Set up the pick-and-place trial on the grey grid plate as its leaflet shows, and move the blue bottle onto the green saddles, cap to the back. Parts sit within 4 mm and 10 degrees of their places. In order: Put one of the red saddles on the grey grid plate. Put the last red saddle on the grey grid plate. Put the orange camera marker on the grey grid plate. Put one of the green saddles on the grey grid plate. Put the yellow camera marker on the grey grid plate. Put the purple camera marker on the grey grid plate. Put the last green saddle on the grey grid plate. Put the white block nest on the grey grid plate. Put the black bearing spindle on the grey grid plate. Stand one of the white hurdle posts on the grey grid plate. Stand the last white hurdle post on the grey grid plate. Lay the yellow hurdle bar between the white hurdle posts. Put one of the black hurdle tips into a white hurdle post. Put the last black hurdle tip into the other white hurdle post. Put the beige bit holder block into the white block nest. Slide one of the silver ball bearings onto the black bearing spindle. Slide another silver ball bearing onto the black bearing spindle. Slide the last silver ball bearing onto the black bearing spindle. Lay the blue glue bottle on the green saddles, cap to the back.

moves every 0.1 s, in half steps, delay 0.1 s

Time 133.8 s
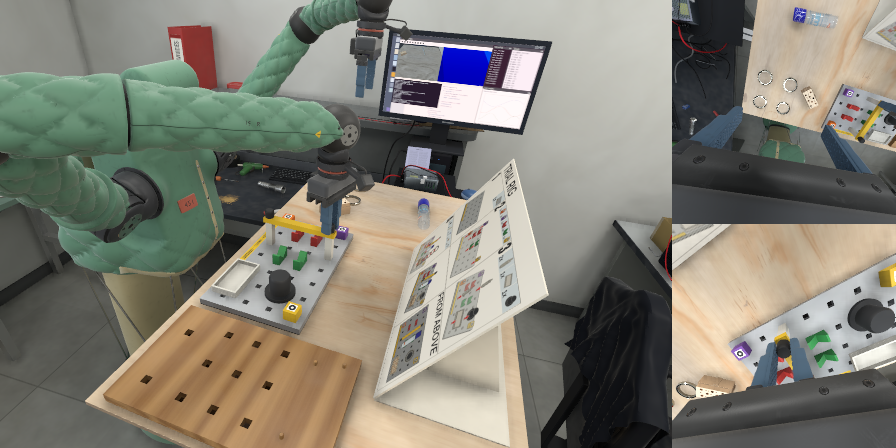C531 R506603411500600500444500417018e397533348 L524548494500600500473500404110e474517608

R499496502500500500512 L496502502500498500460
L496508500500496500460
R498492503 L493518493500488500460
R496484502 L490526489500478500474
R496460500 L489526488500470500500e498492485
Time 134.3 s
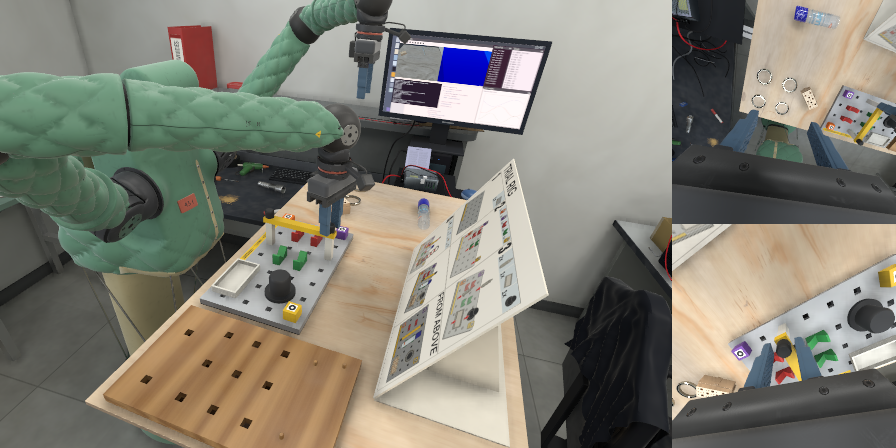C531 R506603411500600500444500417030e397532348 L523550493500600500478500403062e474517608

R494436494 L488524490498464499500e492488483
R487424473 L490520494498462499500e504496486
R478422446 L492518495500462500500e524514492
R472442421 L494516494500464500500
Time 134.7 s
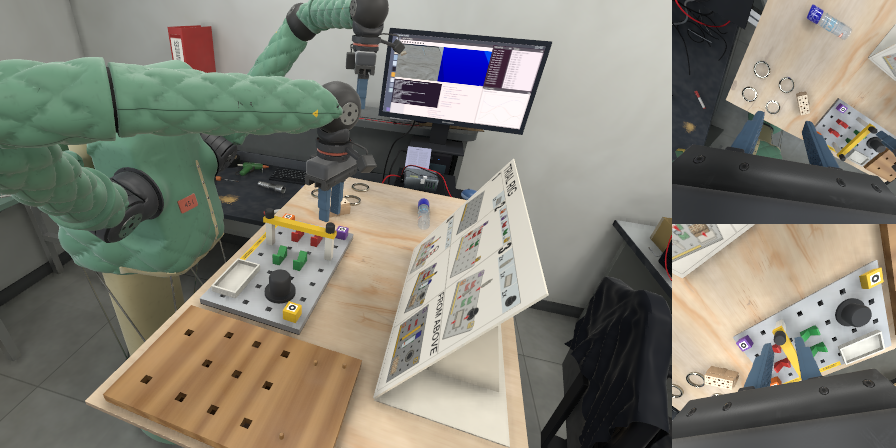C531 R504591408500600500444500417030e392531348 L521556490500600500503500400054e472514607

R468462404500500500540 L495516492500462500500
R464478397500500500540e457542459 L494514491500462500500e520510491
R460488394499500502540e458548457 L492514495500462500500e526516493
R462494396499500502540e461546461 L495516497500462500500e513506491
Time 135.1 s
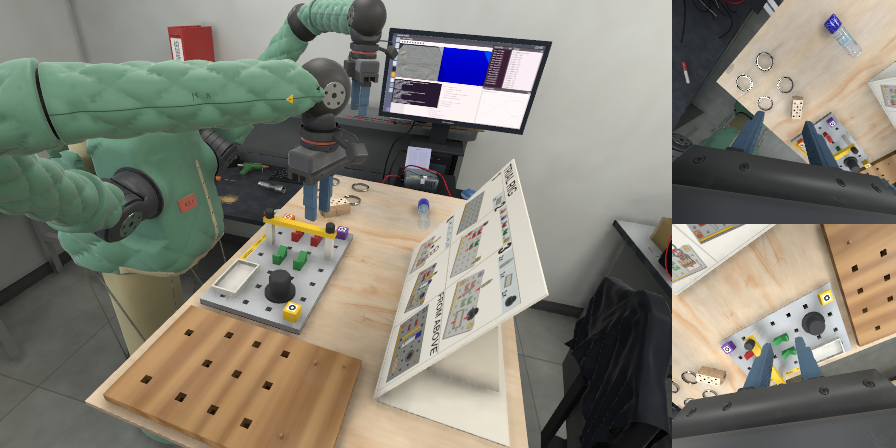C531 R498582388501600501445501417041e380537341 L520560488500600500531500405054e474515606

R463492401497500501540e464542468 L493514496498464499500
R462490398497500501538e464544468 L492514497498462499500e516508489
R461492397 L492514497500462500500e524514492
R464494397 L495516497499462502500e512504484
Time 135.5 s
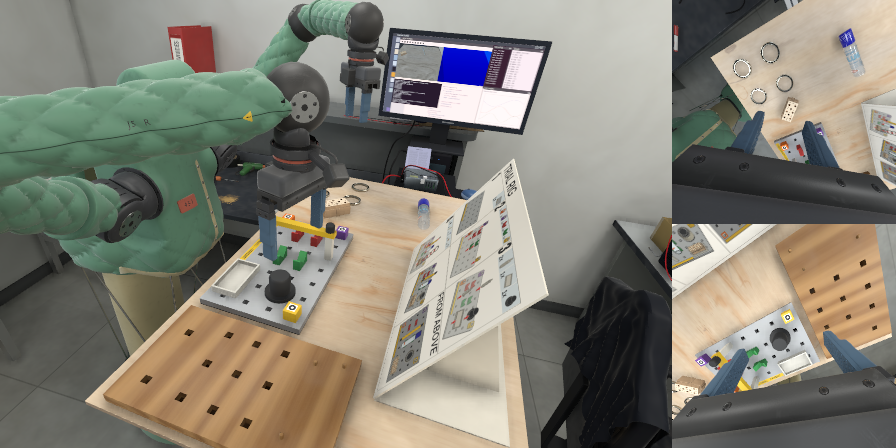C531 R490581365500600500445500417110e369547332 L519563487500600500557500418054e474516606

R462494396 L494516494500462500500e514504485
R462492396 L493516496500462500500e524514489
R462492398 L493514496498464499500
R464492399 L495514497498464499500
